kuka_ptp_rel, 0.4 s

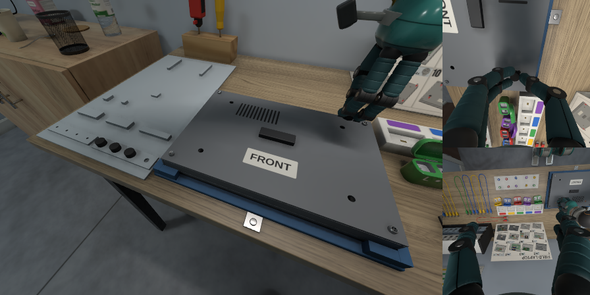R joints 150 92 -101 89 -61 115 119, 398 -389 484, 0 0 -100, 0 100 0, 126, tips 0 -75 146, 12 74 147, -12 74 147. L joints 102 16 -85 68 -87 79 73, 472 -89 76, -5 1 -100, 100 0 -5, 8, tips 0 13 145, 12 -10 146, -12 -13 147. Torso joints 453. Base. Head 22 49. Camera 179 28 235, 61 24 -75, 37 -93 0

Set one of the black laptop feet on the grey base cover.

R: PTP_REL {A1 -0.06, A2 0.08, A3 -0.03, A4 -0.09, A5 -0.06, A6 -0.02, A7 -0.18}
L: PTP_REL {A1 -0.22, A2 -1.98, A3 -0.10, A4 -3.25, A5 -0.04, A6 -0.14, A7 -1.32}
L: GRIP(0.0)
